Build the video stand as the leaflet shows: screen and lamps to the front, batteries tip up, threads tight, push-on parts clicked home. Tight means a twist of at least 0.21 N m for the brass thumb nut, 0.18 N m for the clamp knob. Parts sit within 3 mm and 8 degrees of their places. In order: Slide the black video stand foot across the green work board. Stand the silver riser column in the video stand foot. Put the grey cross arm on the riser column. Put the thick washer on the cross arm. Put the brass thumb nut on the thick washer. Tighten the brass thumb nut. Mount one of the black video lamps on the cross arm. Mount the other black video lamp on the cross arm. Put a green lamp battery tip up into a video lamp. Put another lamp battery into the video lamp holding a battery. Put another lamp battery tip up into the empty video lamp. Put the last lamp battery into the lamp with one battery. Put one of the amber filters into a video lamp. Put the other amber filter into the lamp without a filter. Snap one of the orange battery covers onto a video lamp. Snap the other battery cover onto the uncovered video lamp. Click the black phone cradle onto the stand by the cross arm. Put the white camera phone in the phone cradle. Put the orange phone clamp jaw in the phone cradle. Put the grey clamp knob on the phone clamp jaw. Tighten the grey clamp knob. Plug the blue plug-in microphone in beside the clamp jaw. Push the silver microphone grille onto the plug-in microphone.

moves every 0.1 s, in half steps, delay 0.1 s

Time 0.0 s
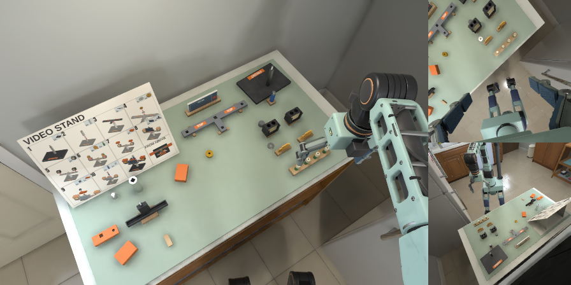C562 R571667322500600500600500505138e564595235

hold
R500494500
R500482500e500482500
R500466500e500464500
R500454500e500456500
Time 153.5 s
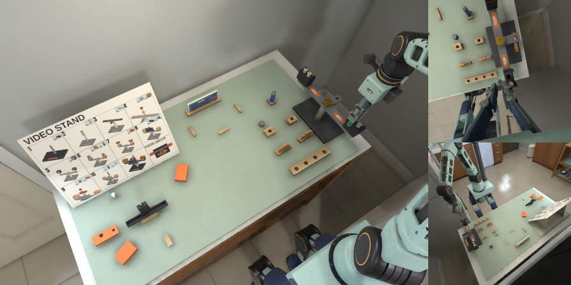C562 R614686374498600499585502552013e603581296

R525516520e520512525
R507518508
hold
hold
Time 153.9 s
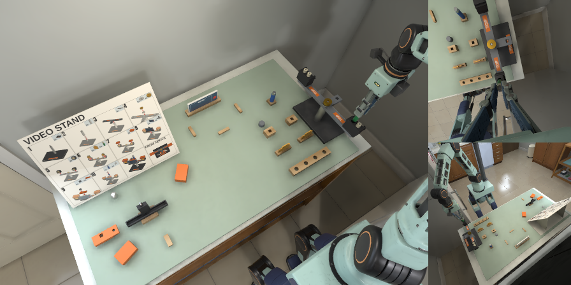C562 R617688377498600499585502552013e605582299

hold
hold
R500508500499500503500
R500516500
R501520502
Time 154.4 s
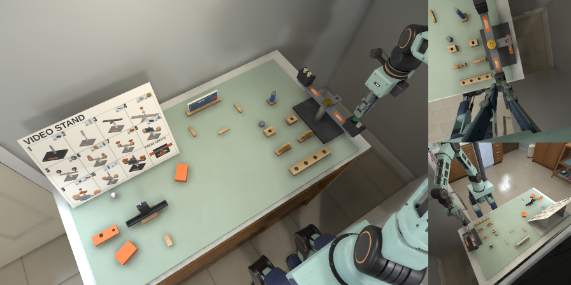C562 R617689377498600498585503552013e606583299

R500516500
R500510500
hold
hold
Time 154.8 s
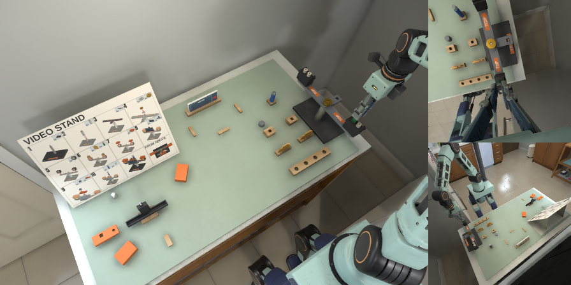C562 R618692377497600498585503552013e606583301

hold
R500508500
R500518500
R500528500
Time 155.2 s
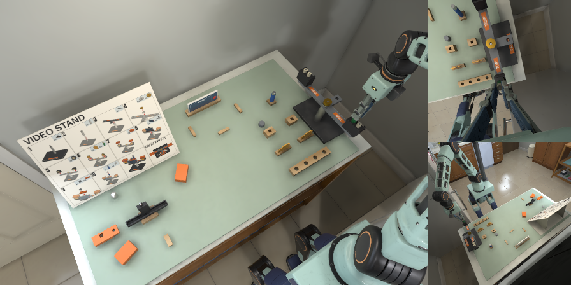C562 R617693377497600498585503552013e606583301

R500532500
R500526500
R500518500
hold
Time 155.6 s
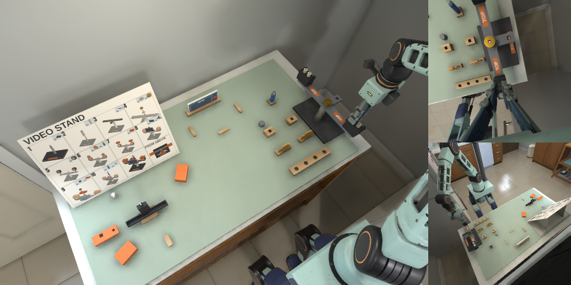C562 R617699377497600498585504552013e607585304

R500504500500500500511
hold
hold
hold
hold
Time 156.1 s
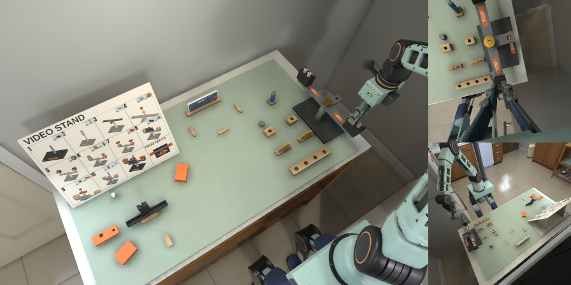C562 R617700377497600498585504552013e607585304

hold
hold
hold
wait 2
R497486499
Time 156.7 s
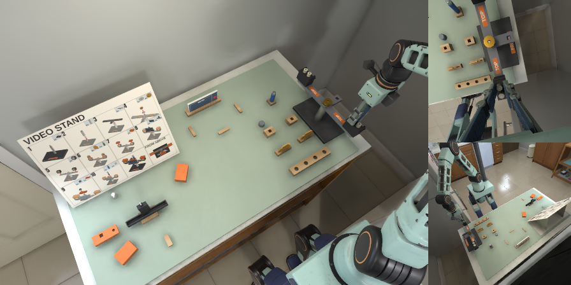C562 R618700377497600498585503552023e607585304

R493470498
R469460493
R438466488500500500509
R409496482
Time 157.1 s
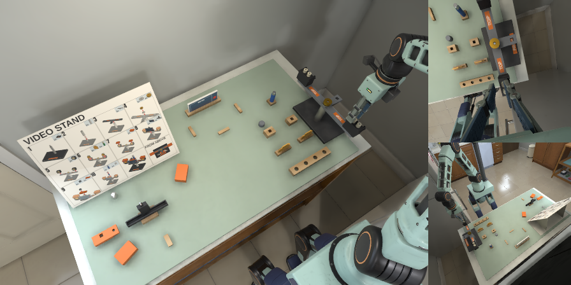C562 R613693376497600498585503552024e605583301

R395530480501500497514
R391552479
R395562478500500500510
R399570479500500500500
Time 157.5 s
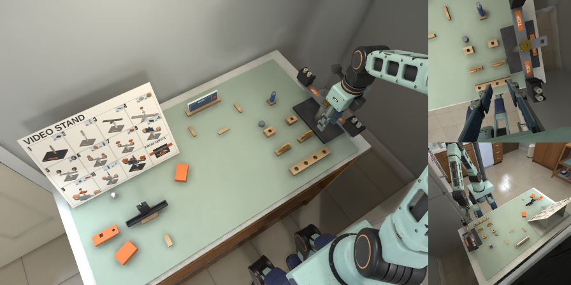C562 R590701372499600499585502552043e598582299

R404572481502500499503
R414572485502500499500
R429570486
R455556491
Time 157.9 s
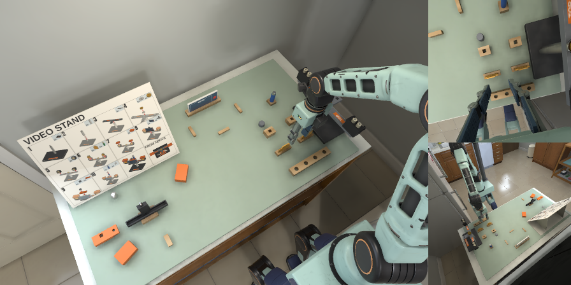C562 R570716368500600499585500552050e592585307

R475540495
R491518497
hold
R500500500
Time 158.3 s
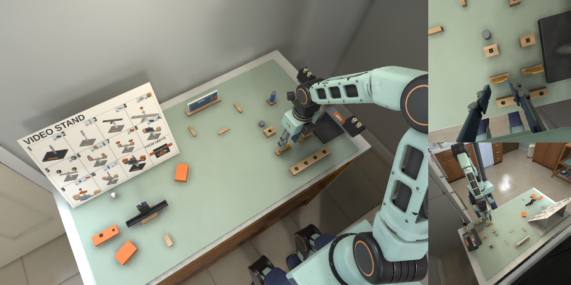C562 R565724367500600499585500552050e588589312

hold
hold
hold
R500512500
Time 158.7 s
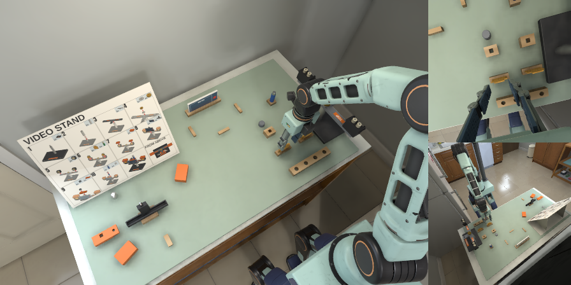C562 R565724367500600500585501552050e588588312

R501526502
R501530502
R500526500
R500516500
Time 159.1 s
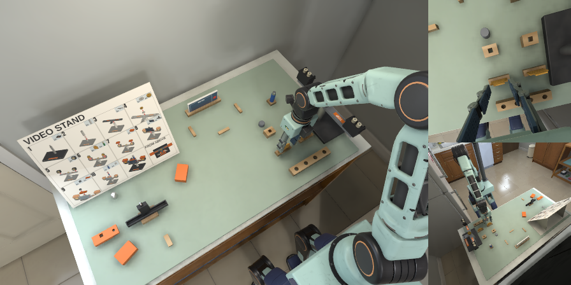C562 R565729367500600499585501552050e588591316

hold
hold
R500500500500500500460
R500500500500500500460
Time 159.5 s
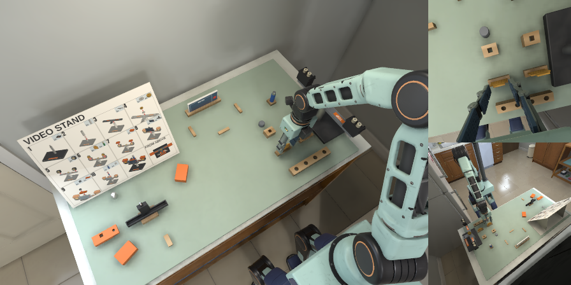C562 R565730367500600500585501552047e587591317

R500500500500500500460
R500500500500500500463
hold
hold
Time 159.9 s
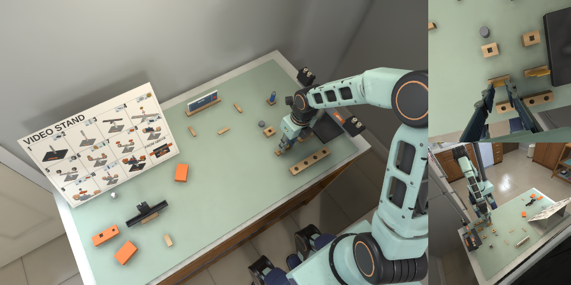C562 R565730367500600499585501552029e587591317

hold
hold
R500484500
R501464502500498500500
R507446515500490500500
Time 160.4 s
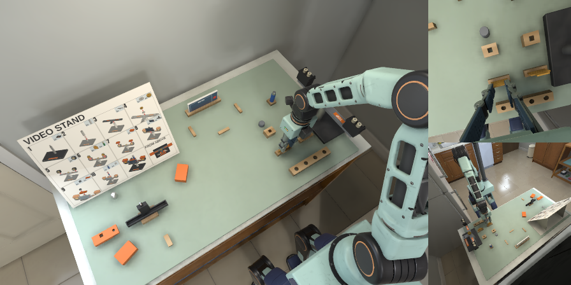C562 R565728367500600500585501552029e588590314

R513434534500478500500
R522426556500462500500
R529424573498450501500
R533424586498442501500
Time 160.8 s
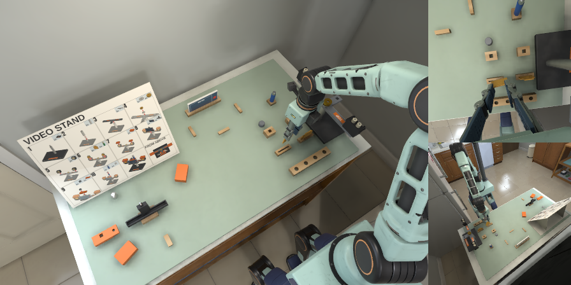C562 R568715374500600500575500566029e591588311

R535428592500440500500e537520532
R536430596501438502500e535528539
R536436596501436502500e529536546
R536440598503434501500
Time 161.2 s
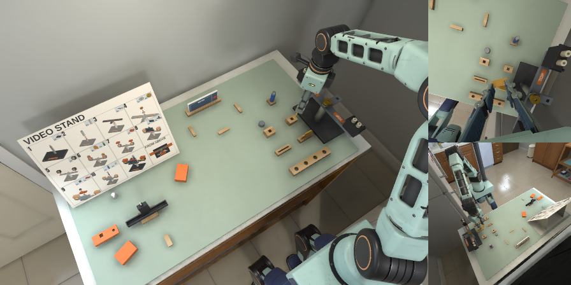C562 R576697396498600499533502594029e600594320

R537444599502434499500
R538450601501432502500
R535462598501436502500
R530482585503444501500
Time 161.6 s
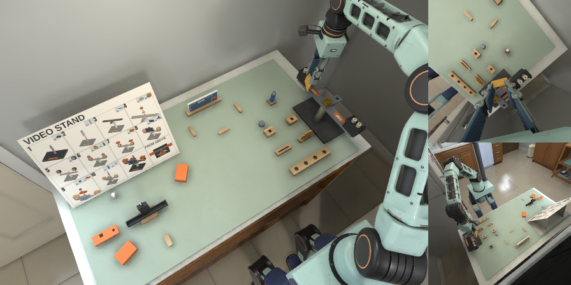C562 R583685415498600498489502599029e603604331

R523500568502454499500
R520512559502462499500
R512524538502474499500
R505536517502488499500
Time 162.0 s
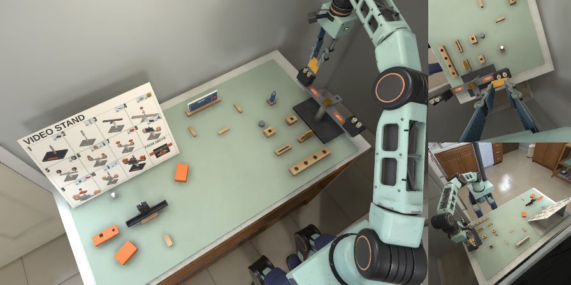C562 R590683431497600498454500589029e600625346

R502524506
hold
hold
hold
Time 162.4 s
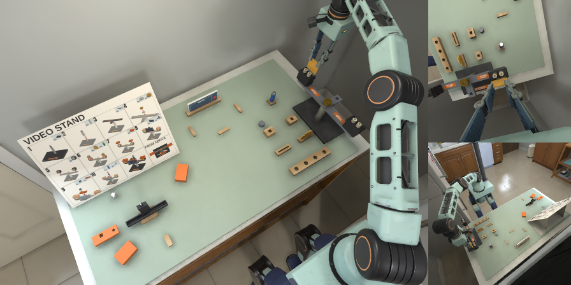C562 R590688433497600499449500586029e600628347

hold
R499504503505498503500
R499506503513498507500
R500504500515498508500
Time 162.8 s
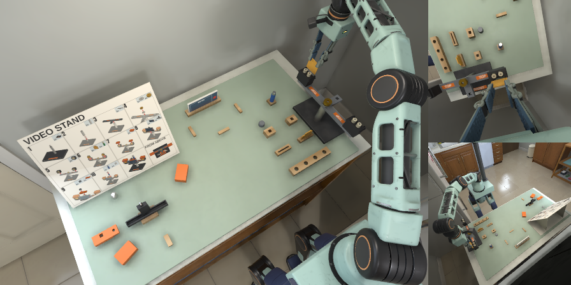C562 R590689434495600503449495586029e604623344

R502504499511500509500
R500508500506500506500
R500506500503500501500
R497502499
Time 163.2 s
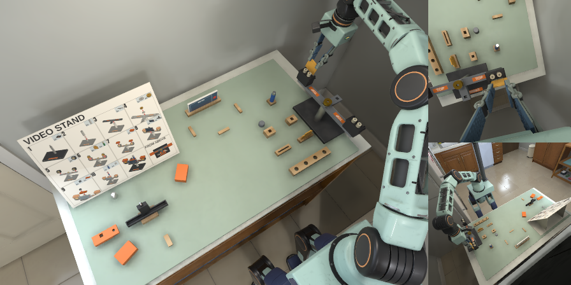C562 R590690433491599508449488585029e608618341

R497502497
R498502494
R502500493
R505498494
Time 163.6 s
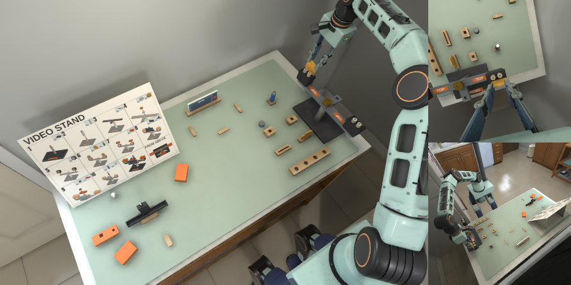C562 R590690433492599509449489585029e608616340

R505500494498500501500
R500502500493500498500
R497504505489500493500
R495506510487500491500
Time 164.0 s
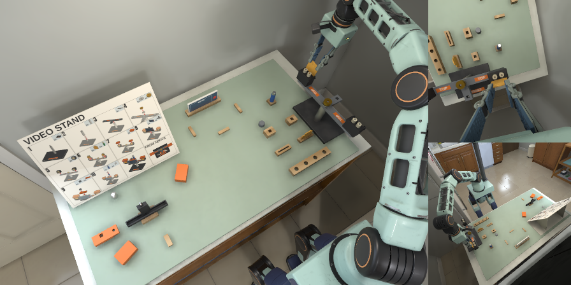C562 R591690432493600505449492585029e608617340

R496506508487500491500
R497508503492500494500
R499508503
R501504502500502500500
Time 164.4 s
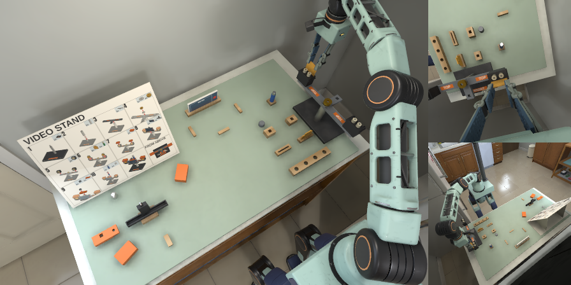C562 R590692433498600498448501586029e600629348

hold
R500500500
hold
hold
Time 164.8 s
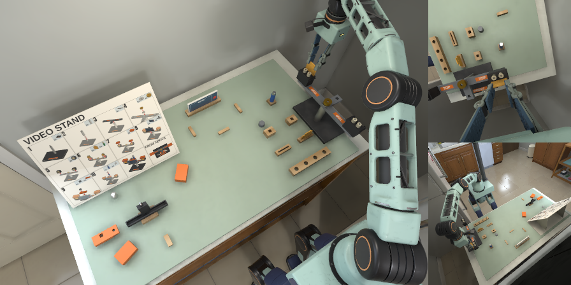C562 R590692433498600498449501586029e600629348

R500510500
R500520500
R500528500
R500532500
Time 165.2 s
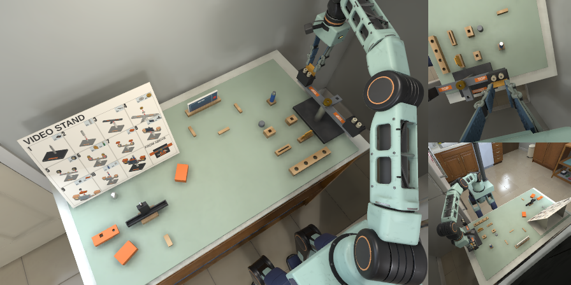C562 R590695433498600498449501586029e601629348

R498526501
R498516501
R498508501
R500504500500500500511
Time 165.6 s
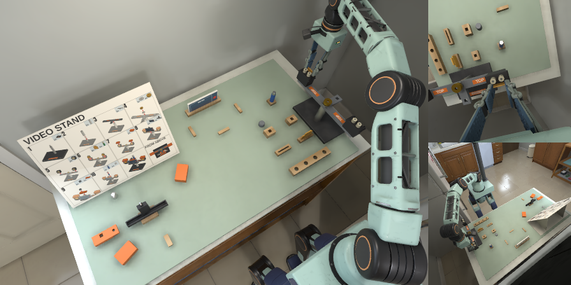C562 R590699433498600498449501586029e602629348

hold
hold
hold
hold
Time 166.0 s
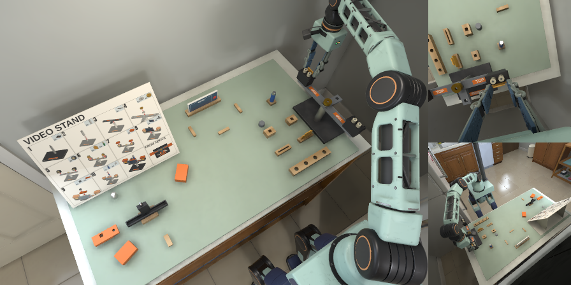C562 R590700433498600498449500586040e602629347

hold
R498490501
R499474496500504500500
R499460475499522498500
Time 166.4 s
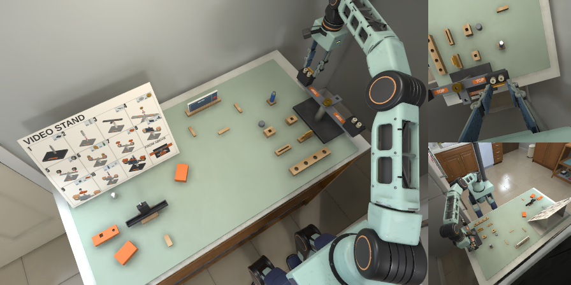C562 R590698433497600498449501586040e602629347

R499458450499542498503
R500474427501562497500
R499496410499576498506
R499516402498582501500
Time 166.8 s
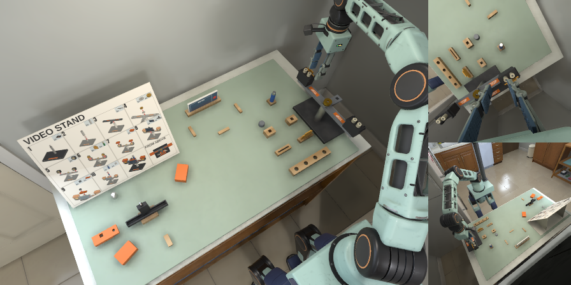C562 R589692418499600499492501600046e605607333

R498530400498586501500e500426427
R498542400497584499500e493442435
R496554401497584499504e485452444
R498566411497578499500
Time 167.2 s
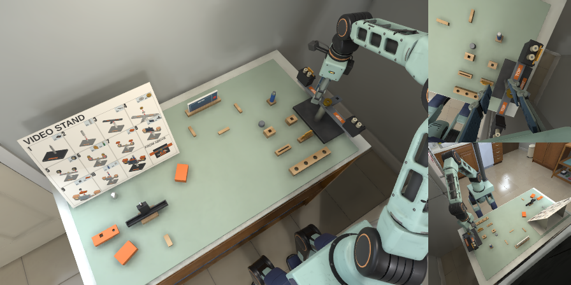C562 R589699399499600500547500588047e604595321

R499578416497570499500
R499580435500554500500
R498574461500534500500
R500560479498518501500
